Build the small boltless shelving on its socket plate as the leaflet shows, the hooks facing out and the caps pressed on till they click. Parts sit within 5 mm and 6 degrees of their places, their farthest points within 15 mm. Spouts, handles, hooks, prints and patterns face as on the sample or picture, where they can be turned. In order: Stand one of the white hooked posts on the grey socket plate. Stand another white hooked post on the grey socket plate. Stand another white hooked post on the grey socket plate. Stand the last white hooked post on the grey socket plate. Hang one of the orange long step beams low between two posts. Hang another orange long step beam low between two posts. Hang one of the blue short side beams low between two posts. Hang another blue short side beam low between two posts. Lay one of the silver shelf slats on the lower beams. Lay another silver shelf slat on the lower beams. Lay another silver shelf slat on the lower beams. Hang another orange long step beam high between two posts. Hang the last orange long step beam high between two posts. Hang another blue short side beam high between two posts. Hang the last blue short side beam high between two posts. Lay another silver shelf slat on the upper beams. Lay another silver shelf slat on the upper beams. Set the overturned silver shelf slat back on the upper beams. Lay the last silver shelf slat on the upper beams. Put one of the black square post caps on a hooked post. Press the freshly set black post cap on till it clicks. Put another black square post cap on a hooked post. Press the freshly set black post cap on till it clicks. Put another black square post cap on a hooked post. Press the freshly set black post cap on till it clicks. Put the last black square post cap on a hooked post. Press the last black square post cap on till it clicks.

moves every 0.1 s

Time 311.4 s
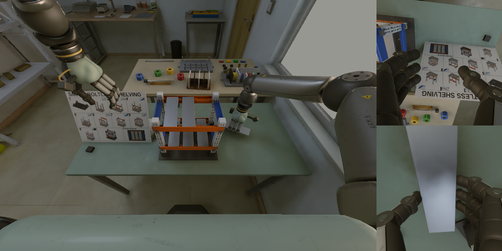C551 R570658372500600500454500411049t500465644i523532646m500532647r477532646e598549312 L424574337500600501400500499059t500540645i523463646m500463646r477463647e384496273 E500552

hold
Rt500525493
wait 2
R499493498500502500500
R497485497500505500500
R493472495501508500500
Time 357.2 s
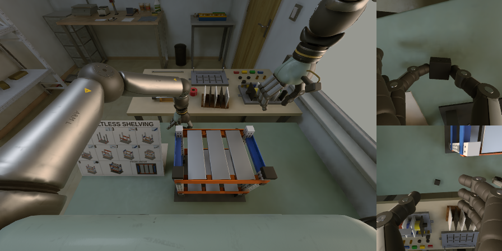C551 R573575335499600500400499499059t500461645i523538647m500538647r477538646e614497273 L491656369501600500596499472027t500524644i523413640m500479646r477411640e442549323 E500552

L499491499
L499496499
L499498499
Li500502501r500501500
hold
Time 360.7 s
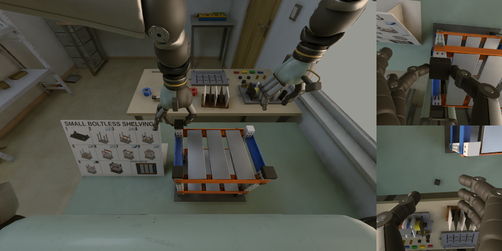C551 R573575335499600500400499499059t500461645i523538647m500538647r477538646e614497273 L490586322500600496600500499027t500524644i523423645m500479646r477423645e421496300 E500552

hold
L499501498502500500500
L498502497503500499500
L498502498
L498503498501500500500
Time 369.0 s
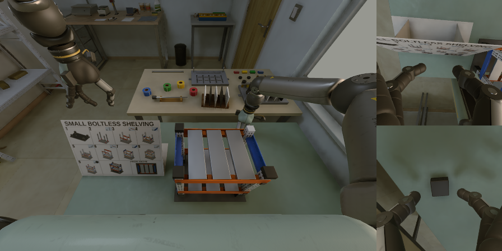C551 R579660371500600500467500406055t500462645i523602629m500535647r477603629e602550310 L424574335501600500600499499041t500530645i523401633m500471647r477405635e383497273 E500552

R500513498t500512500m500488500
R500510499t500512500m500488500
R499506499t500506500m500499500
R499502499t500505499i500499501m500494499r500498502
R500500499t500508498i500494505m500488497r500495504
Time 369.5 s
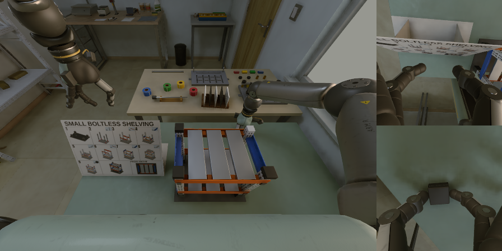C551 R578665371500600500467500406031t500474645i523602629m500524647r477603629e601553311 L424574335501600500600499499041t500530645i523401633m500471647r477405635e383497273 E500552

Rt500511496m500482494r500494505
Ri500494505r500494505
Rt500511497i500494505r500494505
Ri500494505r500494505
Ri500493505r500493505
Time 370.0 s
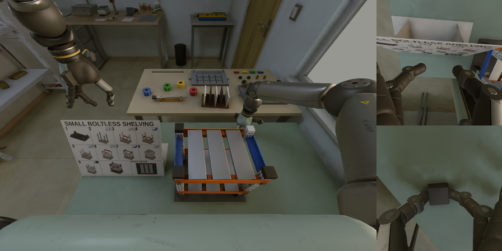C551 R578665371500600500467500406027t500476644i523594636m500521646r477594636e601553311 L424574335501600500600499499041t500530645i523401633m500471647r477405635e383497273 E500552

R500496499i500494504
R500491499
R500482499i500496502r500496502
R500476499i500496502r500496503
R500477498i500496502r500495503
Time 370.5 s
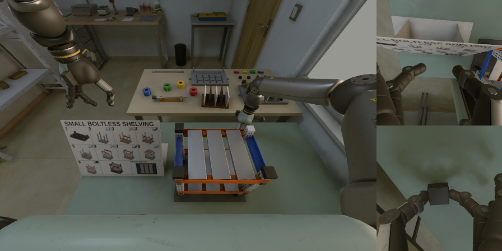C551 R578658371500600500467500406027t500476645i523586641m500521646r477587641e602549310 L424574335501600500600499499041t500530645i523401633m500471647r477405635e383497273 E500552

R500484498i500495502
R500491499i500495502r500500499
R500495500i500495502r500500499
Ri500496502r500498501
Rr500495503
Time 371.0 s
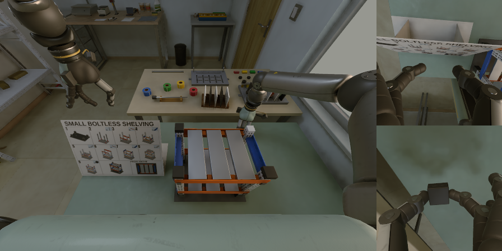C551 R579654371500600500467500406027t500476645i523579644m500521646r477584642e603547309 L424574335501600500600499499041t500530645i523401633m500471647r477405635e383497273 E500552

hold
hold
R499494495500498500500
R498486491500495500500
R498473484501491500500
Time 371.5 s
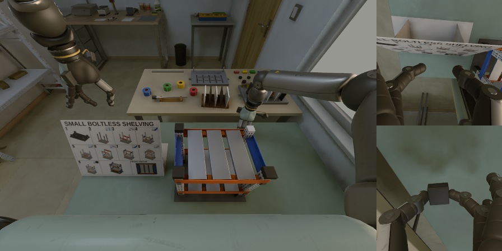C551 R578651369500600500470500405027t500476645i523578645m500521646r477580645e605545308 L424574335501600500600499499041t500530645i523401633m500471647r477405635e383497273 E500552

R497461477500487500500e516473485
R495451472500484501500e516468482
R495446468499482501500
R495444467499481501500
R494444468499482501500
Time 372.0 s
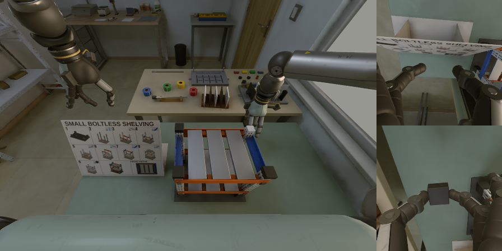C551 R576625355499600500500500400027t500476645i523578645m500521646r477580645e616529296 L424574335501600500600499499041t500530645i523401633m500471647r477405635e383497273 E500552

R492444467499485501500e509470477
R490445467499488500500e503463477
R487445468499493500500e498460476
R485446468499496501500e495460475
R485452469499499501500e494466477
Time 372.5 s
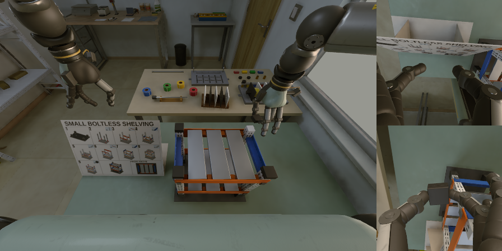C551 R570595338498600500520501402027t500476645i523578645m500521646r477580645e618510281 L424574335501600500600499499041t500530645i523401633m500471647r477405635e383497273 E500552

R485461472499502500500e493471480
R480473473499507500500e491477485
R476483473499512500500e493485491
R477492476499513501500e496493497
R481499482499511501500
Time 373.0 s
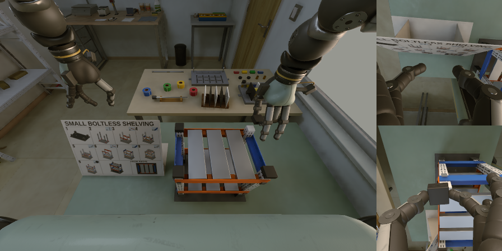C551 R559583324497600500505500400027t500476645i523578645m500521646r477579645e616500274 L424574335501600500600499499041t500530645i523401633m500471647r477405635e383497273 E500552

R489506489499506500500
R496509496
R500507499500500501500
hold
hold
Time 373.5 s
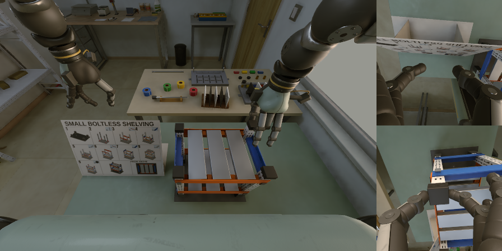C551 R556586321497600500500499400027t500476645i523578645m500521646r477579645e616501275 L424574335501600500600499499041t500530645i523401633m500471647r477405635e383497273 E500552

hold
hold
hold
R500500499
hold
R500500499500501499500
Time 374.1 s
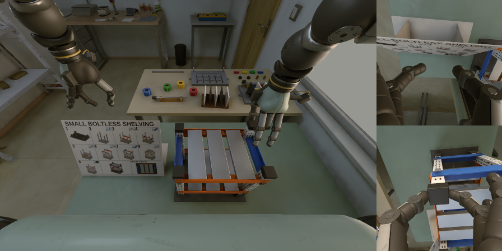C551 R556586321497600500500500400027t500476645i523578645m500521646r477579645e616501275 L424574335501600500600499499041t500530645i523401633m500471647r477405635e383497273 E500552

R499501499
R499502499500500499500
R500503499
R500504499
R500505499 L500499499
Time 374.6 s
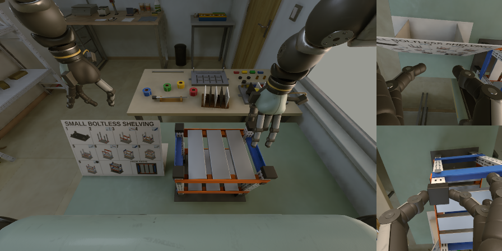C551 R555588321498600499499499400027t500476645i523578645m500521646r477579645e615501276 L424574335501600500600499499041t500530645i523401633m500471647r477405635e383497273 E500552

R500505498
R500506498
R500505499
hold
R500500499
hold
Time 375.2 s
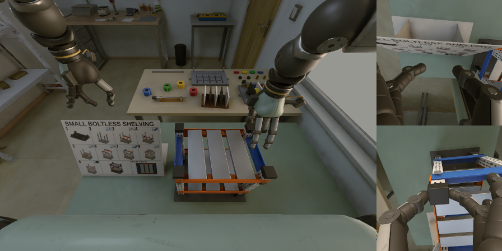C551 R555590321498600499499499400028t500475645i523578645m500521646r477579645e616502277 L424574335501600500600499499041t500530645i523401633m500471647r477405635e383497273 E500552

hold
Rt500505499m500492498
R501500499t500500501m500499500
Rt500499500m500501500
hold
Rt500499500m500501500
Rt500499500
R500500499t500495500i500502499m500505500r500502499
Rt500494500i500513493m500507500r500512493
Rt500496500i500514492m500505500r500517490
Ri500516490r500516489
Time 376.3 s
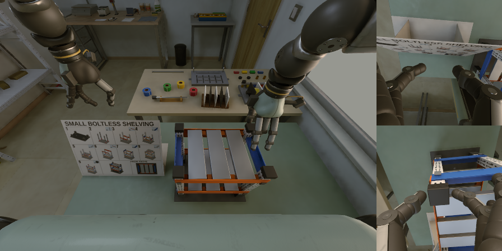C551 R556591321498600499499499400041t500470645i523587641m500528646r477588640e616502277 L424574335501600500600499499041t500530645i523401633m500471647r477405635e383497273 E500552

Ri500513491r500511492
Ri500510493r500508493
R500497499i500507494r500506495
R500494499i500504496
R500490496
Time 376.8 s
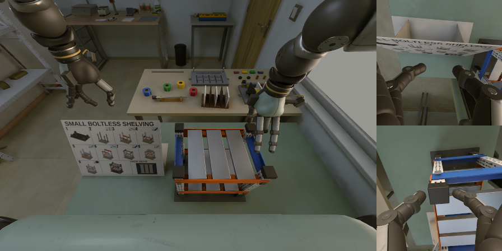C551 R555589321498600499499499400041t500470645i523601631m500529646r477602630e615502277 L424574335501600500600499499041t500530645i523401633m500471647r477405635e383497273 E500552

R500487493501500499500
R500489488
R499494483501500498500
R500500484
R500504490
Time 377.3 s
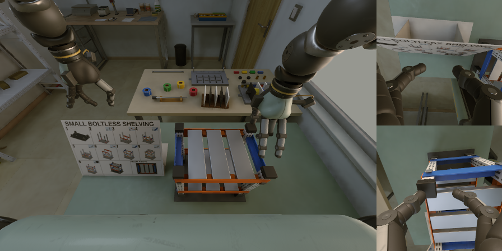C551 R555586315500600501499501400041t500470645i523602629m500529646r477603629e617500274 L424574335501600500600499499041t500530645i523401633m500471647r477405635e383497273 E500552

R500508496
R500511498e498501504
R500513498
R501514497
R501515497
